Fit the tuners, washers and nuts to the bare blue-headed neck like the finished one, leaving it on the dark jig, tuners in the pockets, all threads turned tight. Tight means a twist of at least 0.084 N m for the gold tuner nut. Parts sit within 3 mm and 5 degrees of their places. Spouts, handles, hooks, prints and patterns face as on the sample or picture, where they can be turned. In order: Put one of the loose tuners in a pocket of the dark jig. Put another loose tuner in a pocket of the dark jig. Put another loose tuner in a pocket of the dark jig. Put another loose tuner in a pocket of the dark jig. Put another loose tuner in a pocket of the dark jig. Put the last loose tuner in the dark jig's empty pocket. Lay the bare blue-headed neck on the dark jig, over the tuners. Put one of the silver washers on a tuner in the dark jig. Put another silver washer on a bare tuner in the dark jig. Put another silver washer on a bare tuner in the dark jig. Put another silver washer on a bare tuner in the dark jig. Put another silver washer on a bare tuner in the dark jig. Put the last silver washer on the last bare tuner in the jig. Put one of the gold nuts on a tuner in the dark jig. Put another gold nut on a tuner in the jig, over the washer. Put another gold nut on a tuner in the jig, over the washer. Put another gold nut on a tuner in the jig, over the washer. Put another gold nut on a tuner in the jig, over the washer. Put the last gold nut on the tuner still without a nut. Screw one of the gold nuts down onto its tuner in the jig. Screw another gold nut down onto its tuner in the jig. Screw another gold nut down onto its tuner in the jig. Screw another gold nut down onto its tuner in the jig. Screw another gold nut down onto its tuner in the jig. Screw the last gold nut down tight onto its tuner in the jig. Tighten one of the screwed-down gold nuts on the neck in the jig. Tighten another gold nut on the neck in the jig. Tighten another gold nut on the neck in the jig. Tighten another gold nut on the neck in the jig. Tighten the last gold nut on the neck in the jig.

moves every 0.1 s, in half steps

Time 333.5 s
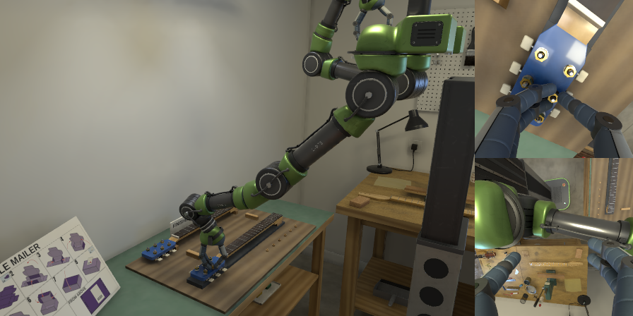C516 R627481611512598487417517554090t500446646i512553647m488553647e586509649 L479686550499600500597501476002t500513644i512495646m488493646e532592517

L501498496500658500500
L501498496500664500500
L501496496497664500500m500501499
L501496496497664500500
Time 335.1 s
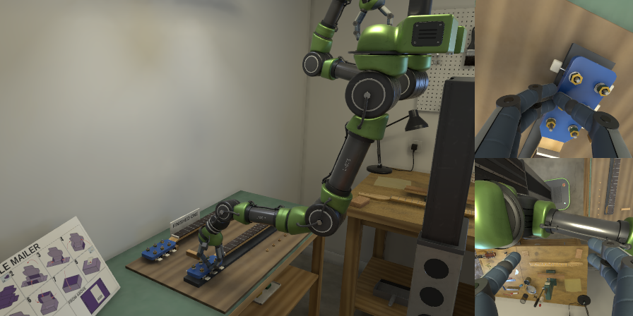C516 R627481610512598487417517554090t500446646i512553647m488553647e586509649 L478686549500600499405501531000t500508643i512494646m488495644e567614501

L503496510503486502500t500507502i500491501m500490502
L504494508503452500500t500508503i500493501m500492502
L504492508503416500500t500509503
L502492507503386500500t500509503
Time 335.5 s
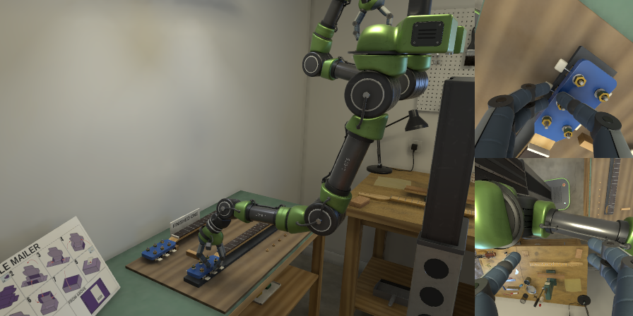C516 R627481611512598487417517554090t500446646i512553647m488553647e586510649 L479686549501600500400501506010t500513645i512486647m488486647e567614501

L502494504502362501500t500508503
L499496502500346503500
L498496499499336502500
L500496497498332503500t500499500
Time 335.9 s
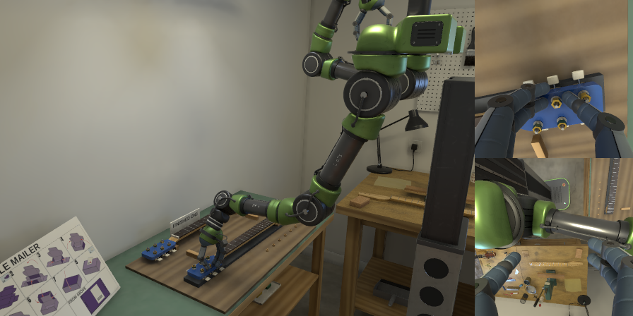C516 R627481611512598487417517554090t500446646i512553647m488553647e586509649 L479686550501600502427502432016t500520647i512486647m488486647e560611509

L501494496497332500500t500497499
L504496495497332500500t500496499
L504494495497332500500t500497499
L505496494496332499500t500498499m500502499
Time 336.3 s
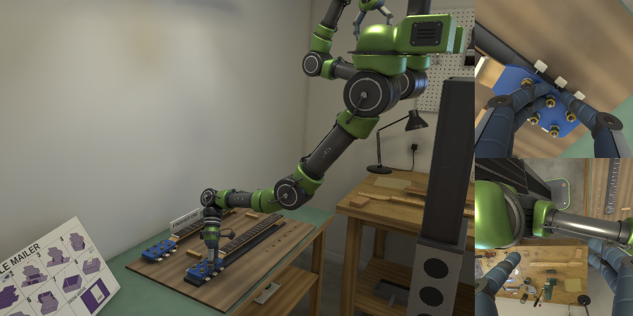C516 R627481611512598487417517554090t500446646i512553647m488553647e586509649 L479686551499600502507502400014t500516646i512486647m488483648e547602518

L505494494497332498500
L504494491498332496500m500505499
L506496492498332496500m500507498
L506496492500330497500m500508498
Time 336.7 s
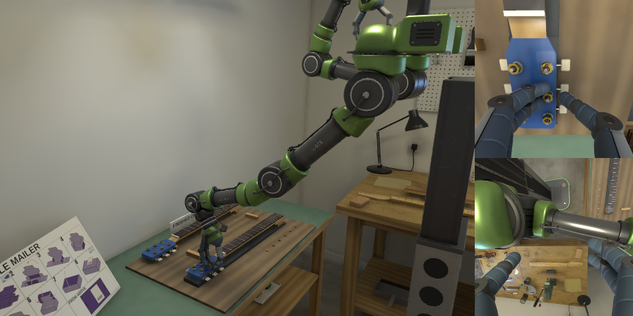C516 R627481611512598487417517554090t500446646i512553647m488553647e586509649 L479685551498600501582502443014t500515645i512486647m488481648e534593521

L508496493500330497500m500509497
L508496496501330496500m500508497
L508496496501332496500
L508498496502332497500
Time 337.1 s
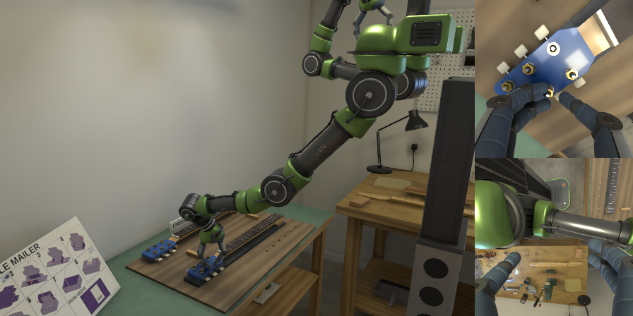C516 R627481611512598487417517554090t500446646i512553647m488553647e586509649 L478685551498600499596502529011t500515645i512484647m488490645e535597513

L506500495502332497500i500502499m500498501
L506500495502332497500i500503499m500496502
L507500498504330498500
L504498501504330498500
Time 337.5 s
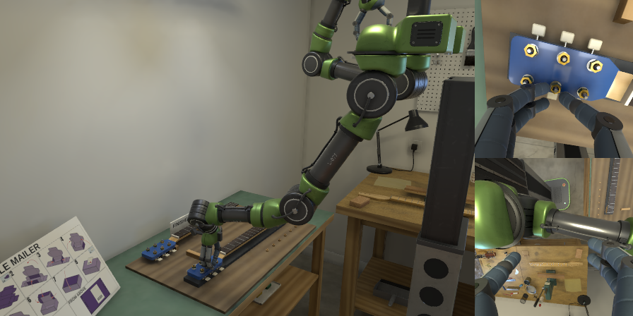C516 R627481610512598487417517554090t500446646i512553647m488553647e586509649 L479685550500600498536502593011t500515645i512486646m488487646e549607504

L504498501504332501500
L502500501504334501500t500496500i500503500m500504500
L500502500503346502500t500499500i500504500m500505500
L497502500502360504500m500505500
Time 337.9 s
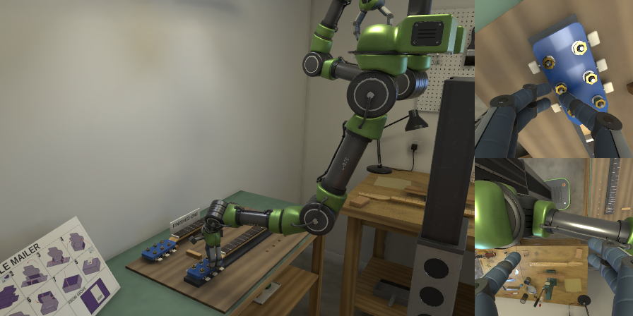C516 R627481611512598487417517554090t500446646i512553647m488553647e586509649 L479686551502600499452502587009t500516646i512489646m488490647e563613500

L496502499502384504500t500500499i500504500m500505500
L495502496502424504500i500504500m500505500
L495502494502460504500i500504500m500504500
Lt500498499i500504500
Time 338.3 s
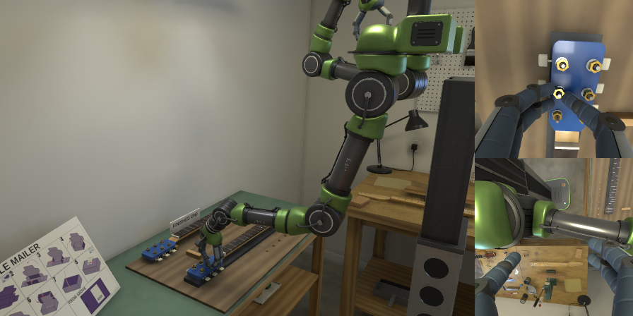C516 R627481611512598487417517554090t500446646i512553647m488553647e586509649 L478686551500600500420500560007t500519646i512493646m488495647e567614499

Lt500495498i500501499m500502499
Lt500492497i500503498m500503498
Lt500491497m500504498
L506502495498508499500
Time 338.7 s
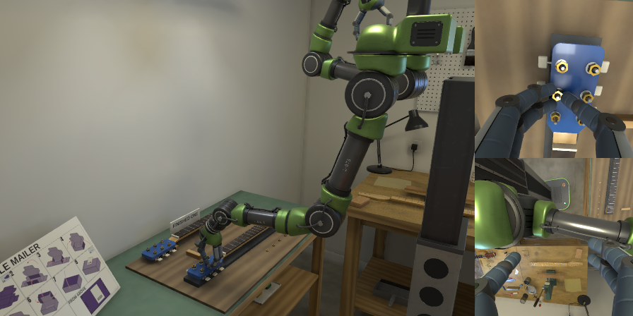C516 R627481611512598487417517554090t500446646i512553647m488553647e586509649 L478686551499600501420499559004t500518645i512494646m488498645e568614499

L506502495498526499500
L506502495498552496500
L509502494498584496500
L508502496500612497500
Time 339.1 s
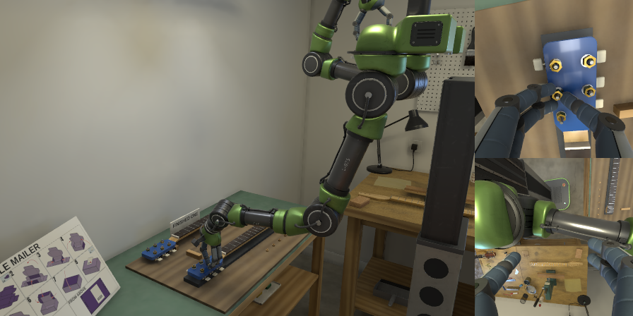C516 R627481611512598487417517554090t500446646i512553647m488553647e586509649 L478686551500600499439501579004t500517645i512494646m488499645e566614499

L508502496500634500500
L508502499501652498500
L507500498503662500500i500503499
L507500498502668497500
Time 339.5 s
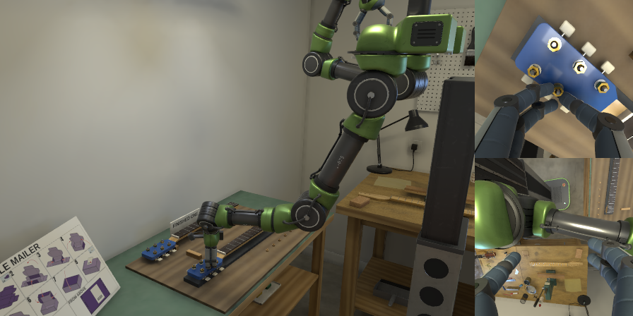C516 R627481611512598487417517554090t500446646i512553647m488553647e586509649 L479686550499600498514502599002t500515644i512492646m488499645e557611501

L506498499502668497500t500496499i500506498
L504496501502668497500t500496499i500505498
L506498502502668497500
L508498503501668496500
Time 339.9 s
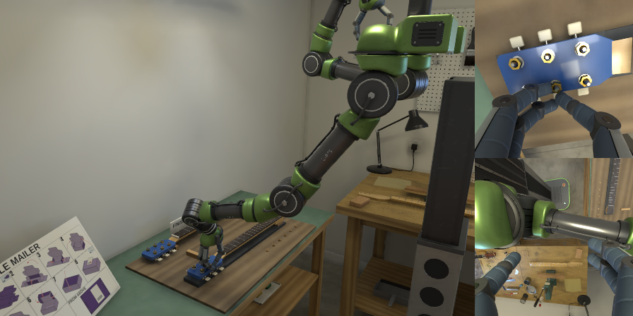C516 R627481610512598487417517554090t500446646i512553647m488553647e586509649 L478686549497600499586503551000t500510643i512489647m488499645e541602508

L509498504499668494500
L514498505499668494500
L515500503499654494500
L519500501498608493500
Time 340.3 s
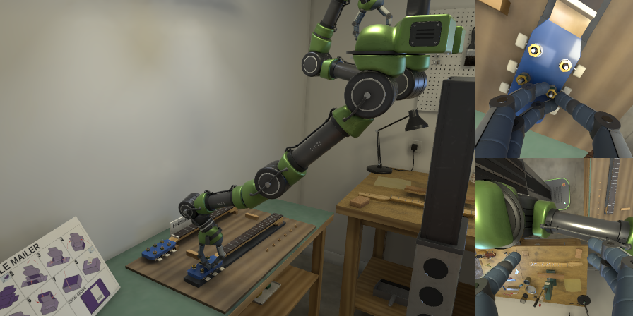C516 R626481611512598487417517554090t500446646i512553647m488553647e586509649 L477686550498600501595502468000t500510643i512486648m488499645e532592518

hold
hold
hold
hold
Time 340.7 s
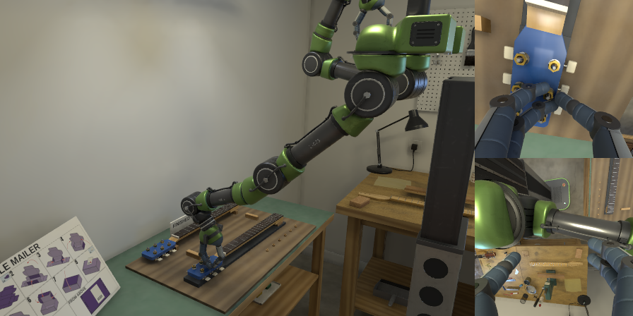C516 R627481611512598487417517554090t500446646i512553647m488553647e586509649 L478686550500600500588501452000t500510643i512486648m488500644e530590521

hold
hold
L504496498500500500500
hold
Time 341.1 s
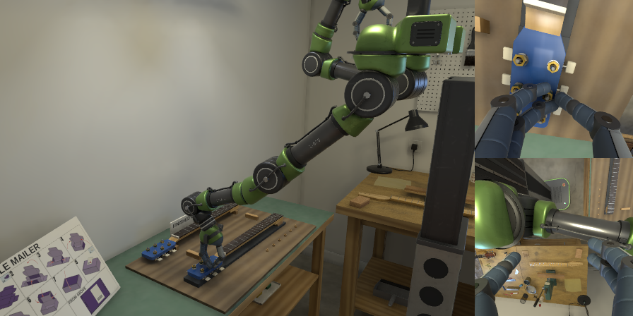C516 R627481611512598487417517554090t500446646i512553647m488553647e586509649 L479686551500600500588500452000t500510643i512488648m488500644e530589521

Li500510497
hold
Li500509497
Lt500502501i500506498m500497502
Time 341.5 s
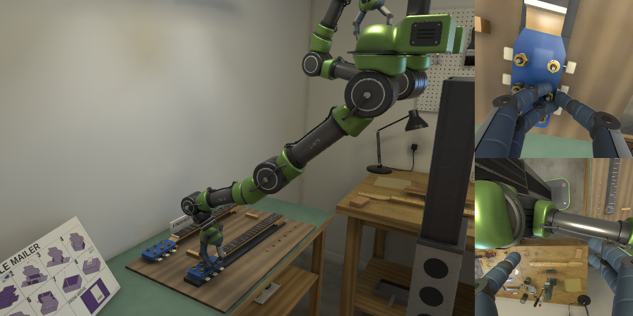C516 R627481611512598487417517554090t500446646i512553647m488553647e586509649 L478686551500600500588501452000t500510643i512489648m488501644e530589521

Li500506498
hold
Lt500502501i500504498m500494502
Lt500503501i500499499m500488502
Lt500504501i500497499m500486502
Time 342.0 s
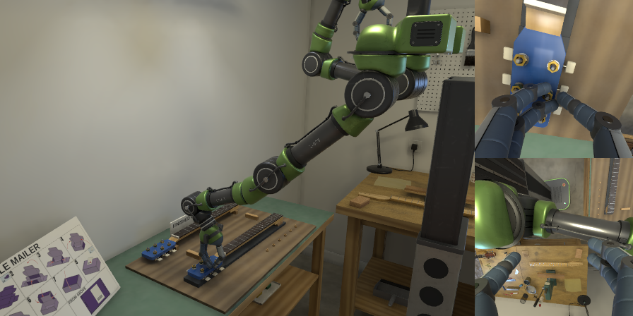C516 R627481611512598487417517554090t500446646i512553647m488553647e586509649 L479686551500600500588500452003t500513645i512487648m488499644e530589521

Lm500485502
Li500500498m500484503
Lm500484504
L501494498i500503498m500483504
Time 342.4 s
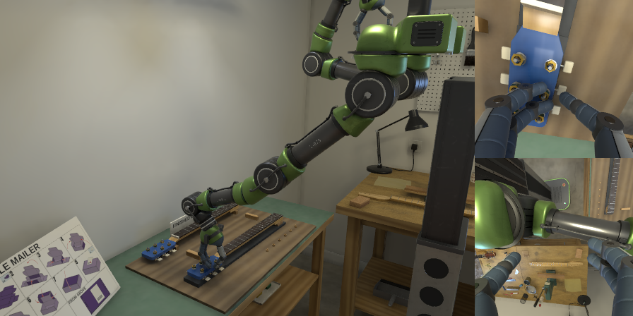C516 R627481611512598487417517554090t500446646i512553647m488553647e586509649 L479686550500600500588500452011t500516645i512482647m488492643e531590521

L498492499m500483505
Li500505498m500482505
Li500507497m500482505
Li500506498m500484505
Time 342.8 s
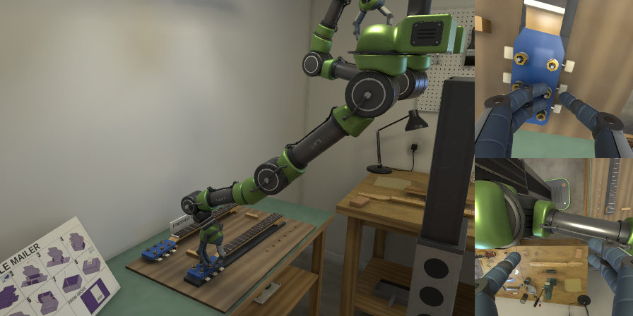C516 R627481611512598487417517554090t500446646i512553647m488553647e586509649 L479685550500600500588500452016t500516645i512485646m488479647e531590520

L504498498m500498501
Lm500508499
Li500502501m500511498
Li500501501
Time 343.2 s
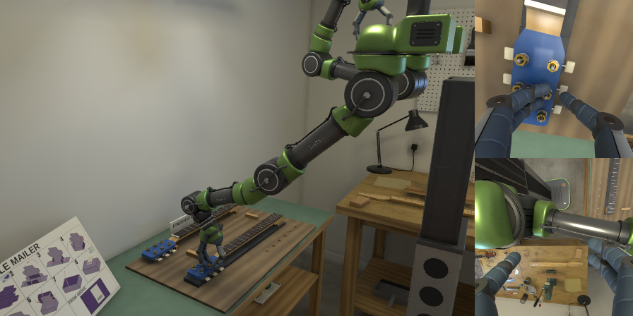C516 R627481611512598487417517554090t500446646i512553647m488553647e586509649 L479685551500600500588500452015t500516645i512487645m488481648e531590520

Li500500501
Lt500501500i500499501
Lt500505500i500493501m500498499
Lt500505500i500492501m500497499
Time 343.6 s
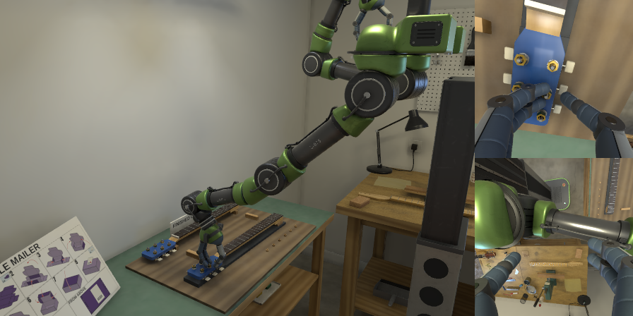C516 R627481611512598487417517554090t500446646i512553647m488553647e586509649 L479685550500600500588500452018t500518645i512484646m488482647e531590520

Li500492500
Li500494500m500498499
L502500497i500498500m500499500
L502504497i500501500
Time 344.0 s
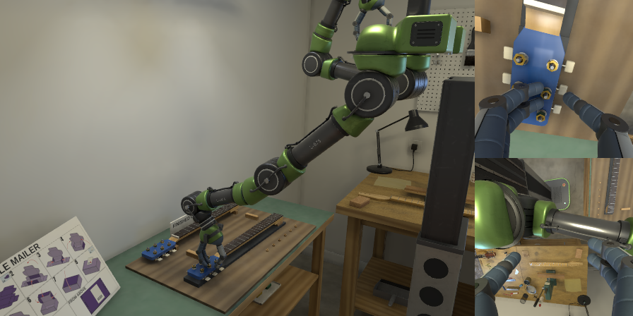C516 R627481611512598487417517554090t500446646i512553647m488553647e586509649 L479685550500600500588500452025t500521645i512478647m488480646e531590520

L505504496
L508502496
L512500494m500501500
L513498492
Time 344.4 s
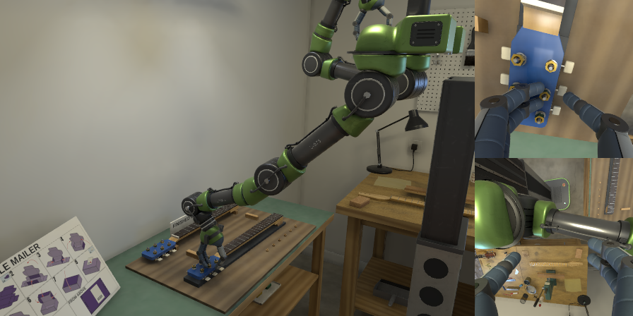C516 R627481611512598487417517554090t500446646i512553647m488553647e586509649 L479686550500600500588500452025t500521645i512479647m488479647e531590520

L515498489
L515498489i500502500
L515498489
L518498489
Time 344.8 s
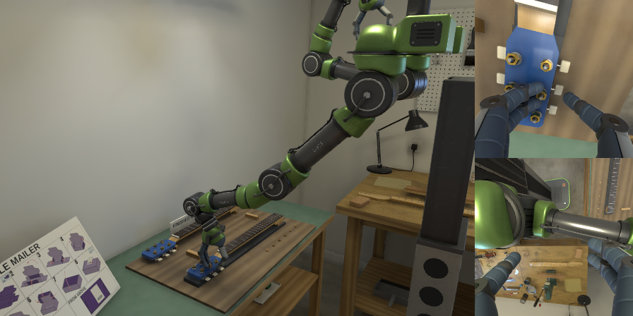C516 R627481611512598487417517554090t500446646i512553647m488553647e586509649 L481686549499600500588501452027t500521645i512478647m488476647e534594519

Li500504499m500505499
Lm500506499
Li500505499m500507499
Li500505498m500508498
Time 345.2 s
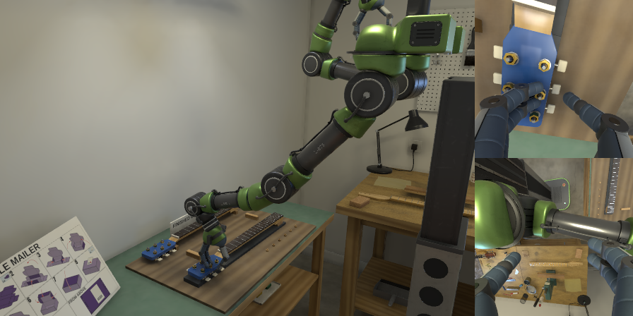C516 R627481611512598487417517554090t500446646i512553647m488553647e586509649 L481686549499600501588501452027t500521645i512478647m488475648e536596517

L502498497500500500500i500506498m500509498
L504500498m500510498
Li500506498m500511497
hold
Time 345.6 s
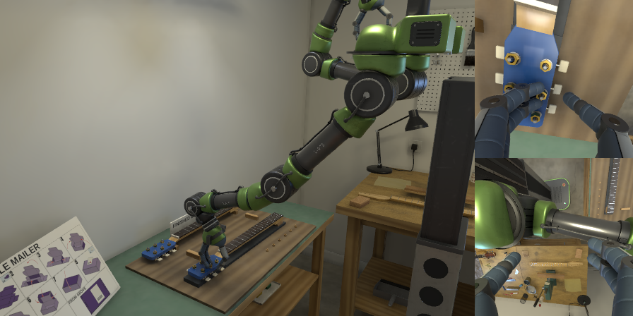C516 R627481611512598487417517554090t500446646i512553647m488553647e586509649 L481686549499600501588502452025t500521645i512479647m488478647e536596518

Lm500510497
Li500506499
hold
Lm500509498
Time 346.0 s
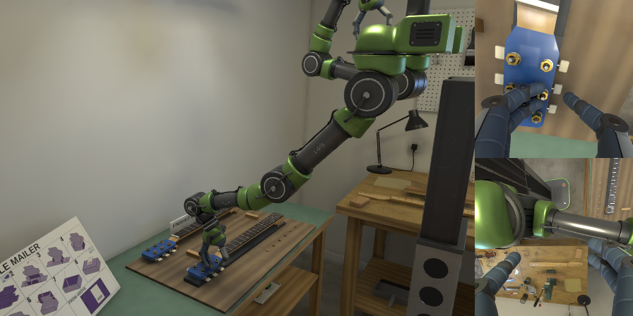C516 R627481611512598487417517554090t500446646i512553647m488553647e586509649 L481686549499600501588502452024t500521645i512480647m488480647e536595518

hold
hold
hold
hold
L505500496m500508497
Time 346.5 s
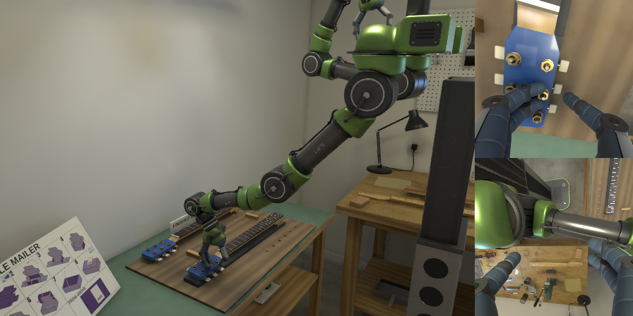C516 R627481611512598487417517554090t500446646i512553647m488553647e586509649 L481686549499600501588502452023t500521645i512481647m488480647e536595518

L504502498
hold
L503500500i500503499
L503500500m500507498
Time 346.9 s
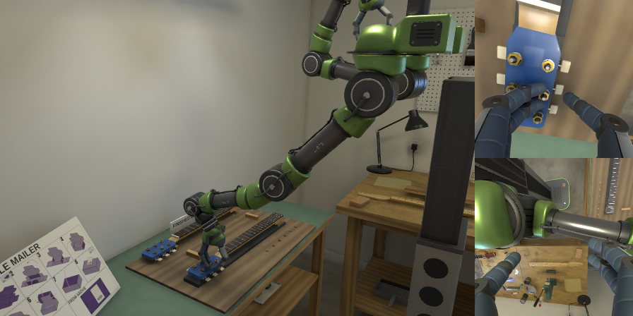C516 R627481611512598487417517554090t500446646i512553647m488553647e586509649 L480686549499600501588501452022t500521645i512482646m488481646e535594518

L500500500
Li500502499m500506498
L500498500i500501499
L500498500i500501500m500505499
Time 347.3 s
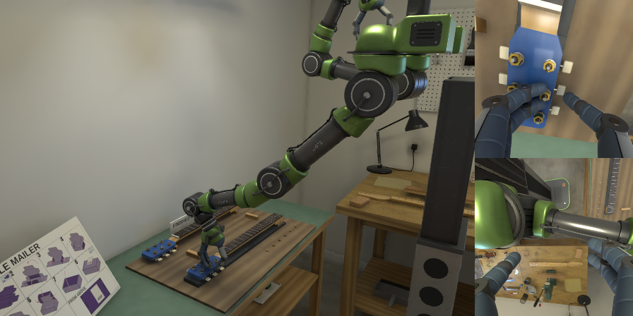C516 R627481611512598487417517554090t500446646i512553647m488553647e586509649 L480686550499600501588501452021t500521645i512482646m488483646e533593519

L500498500m500504499
L499498502i500500501m500503499
Li500499500m500502499
Li500499500m500501500
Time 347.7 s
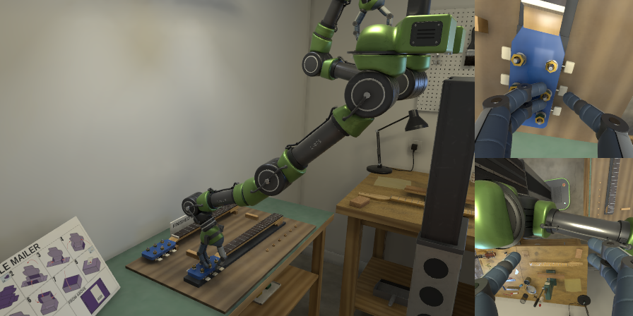C516 R627481611512598487417517554090t500446646i512553647m488553647e586509649 L479686550499600500588501452021t500521645i512482646m488483646e531591520

Li500499500
Li500499500m500501500
Li500499500m500499500
hold
Li500499501m500499500
Lm500499500
hold
Li500499500m500499500
L504496498
hold
